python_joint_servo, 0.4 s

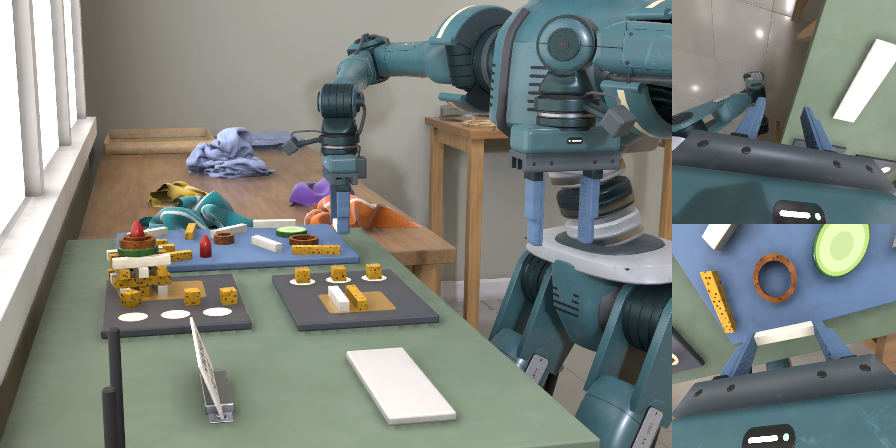R joints 77 88 -95 140 -104 79 -107, 267 -311 52, 0 1 -100, -33 -95 0, 77. L joints 111 83 -104 134 -83 93 -54, 308 316 157, 0 0 -100, 97 -25 0, 50. Torso joints 416. Base. Camera 999 1126 382, -44 -87 -20, -89 45 0
right.servo_j([1.344, 1.533, -1.657, 2.452, -1.814, 1.379, -1.867])
right.gripper.move(0.077)
left.servo_j([1.938, 1.453, -1.815, 2.338, -1.455, 1.630, -0.946])
left.gripper.move(0.050)
torso.move(0.416)
base.move(0.000, 0.000, 0.000)

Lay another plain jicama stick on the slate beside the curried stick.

right.servo_j([1.473, 1.176, -1.683, 2.425, -1.742, 1.462, -1.565])
right.gripper.move(0.075)
left.servo_j([1.940, 1.453, -1.813, 2.337, -1.452, 1.633, -0.946])
torso.move(0.414)
